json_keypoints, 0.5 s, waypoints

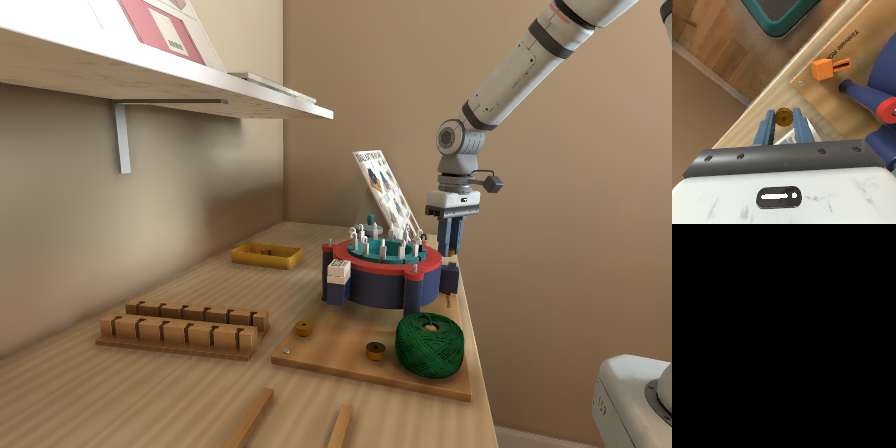R 402 -266 855, 0 0 -100, 56 83 0, 25. Base. Camera 362 482 1060, 36 -91 -22, -93 -37 3
{"arm": {"points": [401.9, -266.5, 974.5, 389.3, -284.7, 854.5, 414.3, -247.7, 854.6]}, "base": [0.0, 0.0, 0.000]}

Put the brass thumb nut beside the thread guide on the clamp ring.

{"arm": {"points": [402.7, -265.6, 1045.5, 406.5, -274.7, 925.5, 398.6, -256.1, 925.5]}, "base": [-0.4, 0.0, 0.000]}
